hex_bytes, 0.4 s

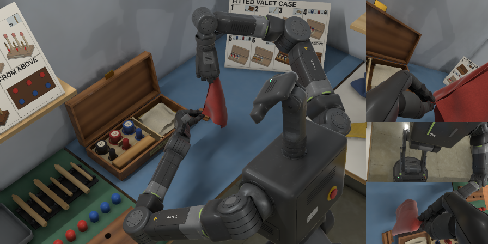R 38 1168 1435, -7 89 44, 13 45 -88, 0, tips 16 43 124, 28 49 125, 6 44 124, -10 43 56, -22 42 51. L -4 1352 1447, 72 32 62, 64 5 -77, 0, tips 14 -38 125, 23 -47 125, 5 -50 126, -10 -43 56, -22 -42 51. Base. Camera 1496, -3 69 72, 100 5 0

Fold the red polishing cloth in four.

8568AA7E97D87C475AFFF80080080080080080080080080080080080080080080083970C7B66A66AD9DEFFF800800800800800800800800800800800800800800800800800800
